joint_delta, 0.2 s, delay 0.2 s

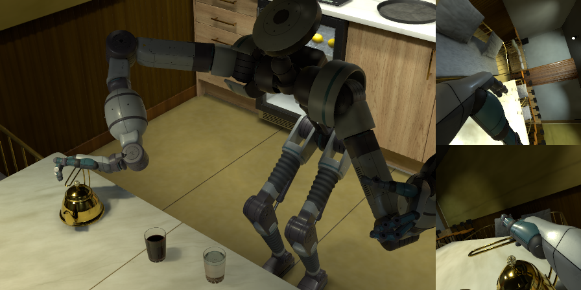R joints 144 48 -134 111 -162 90 -2, 862 -382 867, 84 -10 -53, 8 -95 31, 0, tips 83 118 98, 33 101 129, 7 105 137. L joints 53 37 50 117 70 -82 93, 623 599 1135, 72 -69 11, -67 -64 38, 119, tips 21 14 152, 30 -130 154, 6 -130 154. Torso joints 283. Camera 1731 1066 2050, -63 -56 -54, -65 76 -2

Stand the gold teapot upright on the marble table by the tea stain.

R496499500497493501506500t500500500i500500500m500500500 L500500499500500500500500t500500500
